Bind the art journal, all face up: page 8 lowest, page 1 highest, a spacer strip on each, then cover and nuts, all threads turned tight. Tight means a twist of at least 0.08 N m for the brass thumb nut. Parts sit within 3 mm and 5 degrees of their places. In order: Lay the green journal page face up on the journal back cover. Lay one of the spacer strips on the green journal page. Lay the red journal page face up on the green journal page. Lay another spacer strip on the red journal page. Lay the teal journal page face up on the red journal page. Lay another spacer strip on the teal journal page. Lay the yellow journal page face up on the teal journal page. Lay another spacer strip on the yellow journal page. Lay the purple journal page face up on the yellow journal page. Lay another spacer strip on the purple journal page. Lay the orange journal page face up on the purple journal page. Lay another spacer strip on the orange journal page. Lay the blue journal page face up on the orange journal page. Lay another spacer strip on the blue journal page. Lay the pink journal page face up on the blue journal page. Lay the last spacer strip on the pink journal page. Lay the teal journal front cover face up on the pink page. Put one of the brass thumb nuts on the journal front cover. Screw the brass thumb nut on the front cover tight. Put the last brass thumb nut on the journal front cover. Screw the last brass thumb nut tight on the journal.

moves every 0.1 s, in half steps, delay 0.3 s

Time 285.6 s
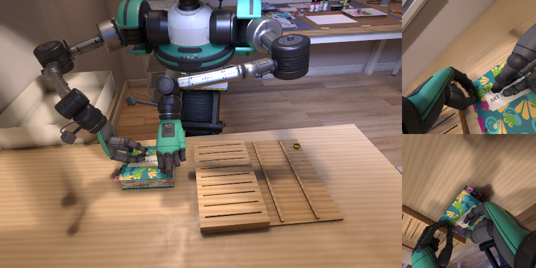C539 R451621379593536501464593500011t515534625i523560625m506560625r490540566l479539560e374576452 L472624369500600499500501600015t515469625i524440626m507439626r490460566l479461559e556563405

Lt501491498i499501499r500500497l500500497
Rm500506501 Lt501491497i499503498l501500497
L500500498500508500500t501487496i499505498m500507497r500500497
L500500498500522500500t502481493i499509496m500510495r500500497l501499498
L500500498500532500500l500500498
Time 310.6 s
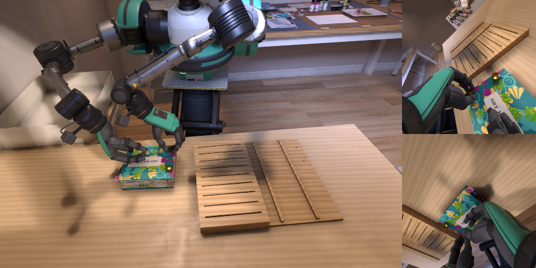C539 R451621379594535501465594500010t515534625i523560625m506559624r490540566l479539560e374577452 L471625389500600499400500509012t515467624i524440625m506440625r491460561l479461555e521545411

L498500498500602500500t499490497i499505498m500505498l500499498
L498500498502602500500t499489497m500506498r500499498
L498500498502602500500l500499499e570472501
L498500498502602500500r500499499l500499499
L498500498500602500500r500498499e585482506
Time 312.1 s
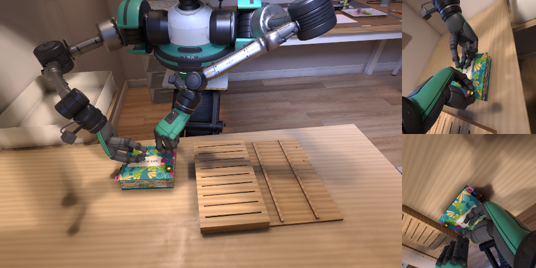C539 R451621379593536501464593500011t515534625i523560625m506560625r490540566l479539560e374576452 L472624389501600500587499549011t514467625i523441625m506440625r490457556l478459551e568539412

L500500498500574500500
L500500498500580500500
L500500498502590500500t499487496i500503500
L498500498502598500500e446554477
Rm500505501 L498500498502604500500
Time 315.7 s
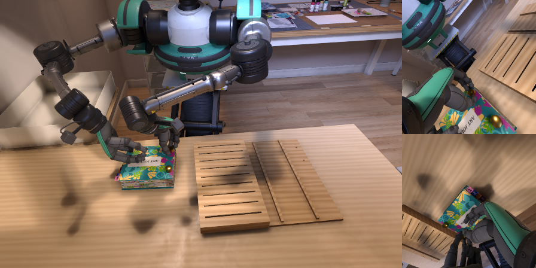C539 R451621379594535501465594500011t515534625i523560625m506560626r490540566l479539560e374576452 L472625389500600499489499401022t515472625i524435625m506435626r490459565l478460559e534565404

L500500500500396502500
Rm501507501 L502500500498396502500e601486511
L500500500498396502500
L500500498498396502500e585468523
L500500498500398502500
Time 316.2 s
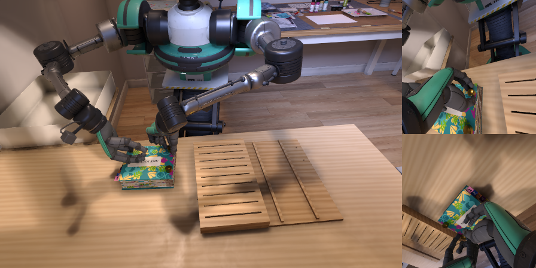C539 R451621379593535501465593500011t515534625i523560625m506560626r490540566l479539560e374577452 L472625389501600500565499424022t515472625i524435625m506435626r490459566l478460559e557564405

Rm500507501 L500500498500406502500e548442522
L500500500500412500500e519416521
L500500500498422500500
L500500500498432500500e476404520
L500500500500440500500e473426516
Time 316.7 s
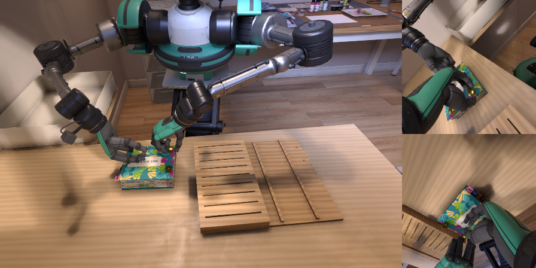C539 R451621379593536501464593500011t515534625i523560625m506560625r490540566l479539560e374576452 L472624389501600500600499498022t515472625i524435625m506435626r490459566l478460559e571551410

L500500500502442500500e483470506
L498502500500432500500e506530490
Re498502502 L498500498498418500500e506558482
L497500497498406500500
L497500495498400500500
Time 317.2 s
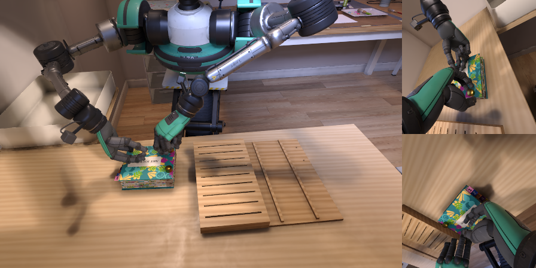C539 R451621379594535501465594500011t515534625i523560625m506560625r490540566l479539560e374576452 L472624389501600501586499552022t515472625i524435625m506435626r490459566l479460559e568539412

L497500497498398500500e426504479
L498500498498396498500
L500500498500396498500e401508485
L500502498500396498500
Rm500506502 L500502498500396498500e410522493
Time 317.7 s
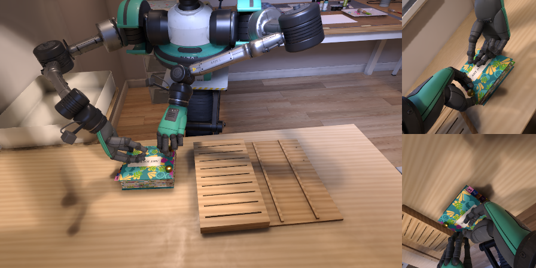C539 R451621379593535501465593500011t515534625i523560625m506560625r490540566l479539560e374576452 L472624389499600500517501599022t515472625i524435625m506435626r490459566l479460559e556546407

L500500500500396498500e414516500
L498500502500396498500e421516505
L498500502500396500500
L500502500500396500500e442526506
L500502498500398500500
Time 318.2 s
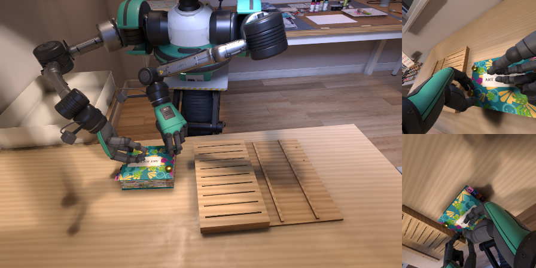C539 R451621379593535501465593500011t515534625i523560625m506560626r490540566l479539560e374576452 L472625389499600499433500574022t515472625i524435625m506435626r490459566l479460559e535550406

Rm501506500 L500500500500416500500e462516506
L499502504502444500500e454448524
L500500500500462500500e445406540
L501498494498476500500e456430534
L501498496500488500500
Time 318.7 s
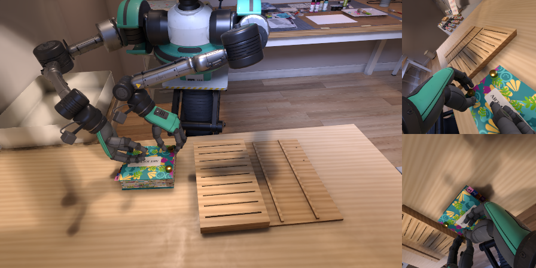C539 R451621379593536501464593500011t515534625i523560625m506559625r490540566l479539560e374576452 L471625390500600499400500504022t515472625i524435625m506435626r490459566l479460559e523551408

Rm500507502 L502502498
hold
Lt500498500i499501500m500502500
Lt500494500i499505500m500506500
hold
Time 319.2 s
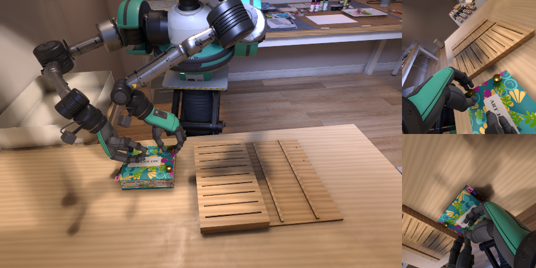C539 R451621379593536501464593500011t515534625i523560625m506560625r490540566l479539560e374576452 L471625389500600499400500495022t515472625i524435625m506435626r490459566l479460559e517543412

Lt500495500i500505500m500506500
Lt500500499i500505500m500501499
Lt500495498i500501499m500503498
Lt500490497i499502499m500504498r500500498l500500499
L500500498t501488497i499503499m500506498r500500497l501500497
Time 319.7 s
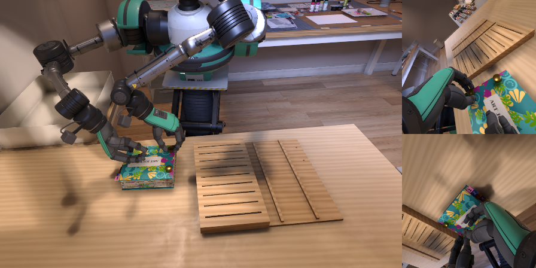C539 R451621379593535501465593500011t515534625i523560625m506560625r490540566l479539560e374576452 L471625389500600499400500496014t515469625i524440626m506439626r490459566l479460559e517543412

Lt501491498i500503499m500505498
Li500503499r500500497
L500500498500502500500t500491498r500500497l500500498
L500500500500516500500l500500498e511502496
Rm500507501 L500500500502534500500i499503499r500500497l500500498e518512488
L498500500502560500500t500491497i499504499l500499498e539522479
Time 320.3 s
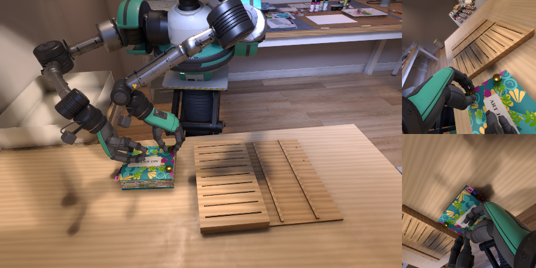C539 R451621379594535501465594500011t515534625i523560625m506560625r490540566l479539560e374576452 L471625389500600499400500496012t516467624i524440625m506440625r490459561l479460556e517543412

L498500500502584500500r500499497l500499498e552528475
Rm500507502 L496500501500598502500t500490497m500505498l500499498
L498500500500602500500t500490497i499506498m500506498r499499498l500499498e561494487
Rm500507502 L496500499500602500500t500489497r499499499
L498500498500602500500m500507497l500499499
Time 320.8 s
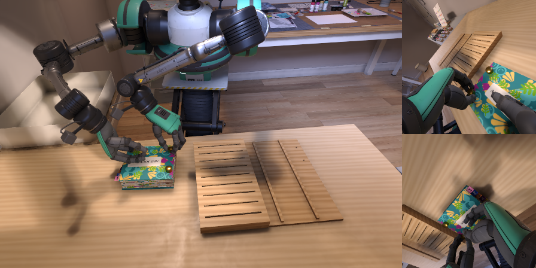C539 R451621379594535501465594500011t515534625i523560625m506560625r490540566l479539560e374576452 L471625389500600500413500550012t516466624i524440625m506439626r491459557l479459552e527546408

L498500498502602502500t500490497i499505498r500498499e572468503
Rm500506501 L498500498502602502500
L498500498502602500500
L498500498500602500500e592496509
L498500498502602502500e585498514
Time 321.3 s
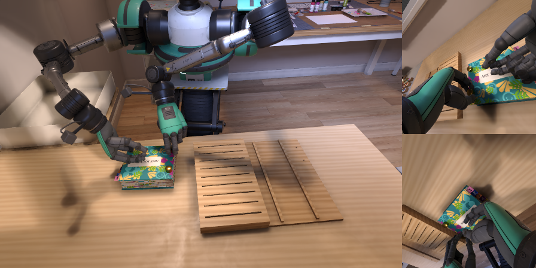C539 R451621379593536501464593500011t515534625i523560625m506561626r490540566l479539560e374576452 L471625389500600500486500599011t515466624i523441625m506439625r490457556l478458551e545541408

L498500500502602502500
Rm500506500 L498500500502598502500e559496518
L498502500502590502500
Rm500506501 L496500501502580502500
L498500498500572502500t501488496i500503499m500506498
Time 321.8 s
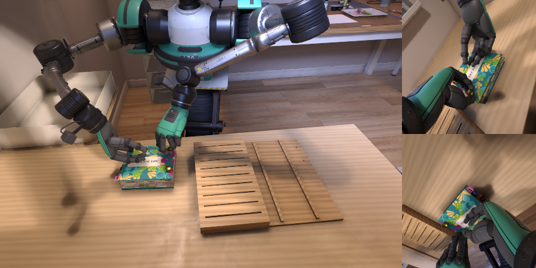C539 R451621379593536501464593500011t515534625i523560625m506560625r490540566l479539560e374576452 L472625389501600500568499574012t515467624i523441624m506440625r490457556l478458551e565540411

Rm501507502 L498498498500564502500e520534496
L498498498500562502500
L500500498500568502500
L500500498500576500500
L498498498502584500500e484572481
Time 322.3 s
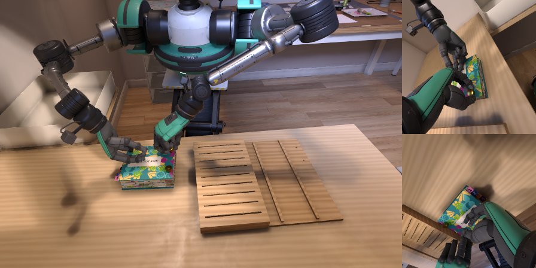C539 R451621379593536501464593500011t515534625i523560625m506560625r490540566l479539560e374576452 L472625389500600500598500521012t516468624i524442624m506441625r490457556l478458551e571545411

L498498498502592500500
L498498498502600500500e438548477
L498498500502604500500
L498498500502606500500e408522481
L498500500502606498500
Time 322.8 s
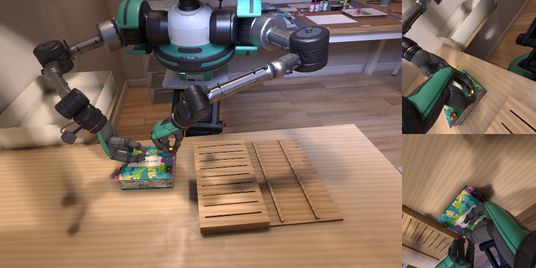C539 R451621379593536501464593500011t515534625i523560625m506560625r490540566l479539560e374576452 L472625388500600499581500442012t517467624i524440625m506441625r490457556l478458551e566562407

L498498500502604498500
L498498500502604498500e398502500
Rm500507501 L500500500500604498500
L500500500499606496500
L500498500499596496500e427492512
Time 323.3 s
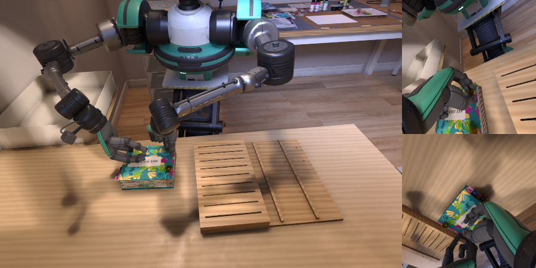C539 R451621379593536501464593500011t515534625i523560625m506560625r490540566l479539560e374576452 L472625389499600500514500401011t517467624i524440625m506441625r490457556l478458551e542566404

L500498500501576496500t498489497i498505499m500504499
Rm500508502 L500498500499552496500
L502498500499526496500
hold
hold
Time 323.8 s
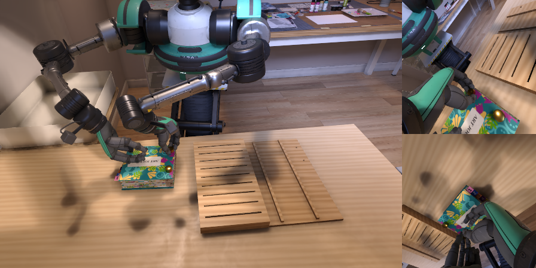C539 R451621379594535501465594500011t515534625i523560625m506559625r490540566l479539560e374576452 L471625389499600500445500417012t517467624i524440625m506440626r490457556l478458551e527564406

L500500500
Rm501507502
Lt499493498i500503499m500503499
Lt500499500i500501500m500501500
Lt500501500i500499500m500499500
Rm500506501 Lt500501500i500498500m500498500
Rm500506500 Lt500502500i500497500m500497500
Lt500502500i500497500m500497500
Lt500503500i500497500m500496500
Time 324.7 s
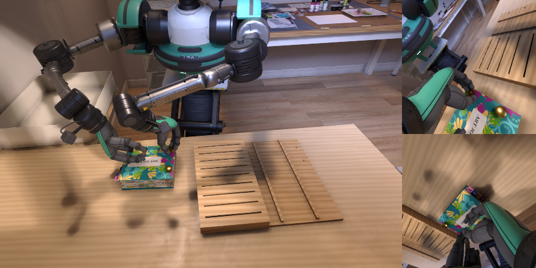C539 R451621379593535501465593500011t515534625i523560625m506560625r490540566l479539560e374576452 L472625389501600499442500418017t516470625i524438625m506438626r490457556l478458551e526564406

Lt500503499
hold
Lt500501500
L500500498500494500500
L500500498500478500500t500499500
Rm501508502 L500500498500454500500r500501502l500501501e525502495
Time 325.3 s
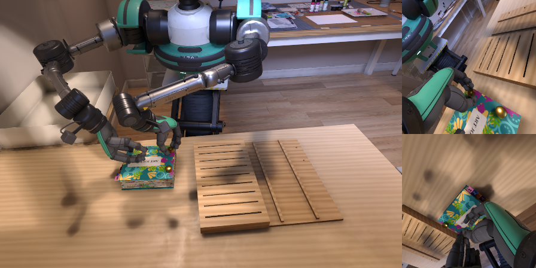C539 R451621379593535501465593500011t515534625i523560625m506559625r490540566l479539560e374576452 L472625389501600499442500418023t516473624i524435625m506435626r490457556l478458551e526564406

L502502498500426500500t499499500r500500504l501503503
L502502498500406500500r500501504l500501504e569504489
Rm500508502 L502500500500398502500l500501503
L500500500498398502500r500500502l500500502e595498494
L500500500498398502500r500500502
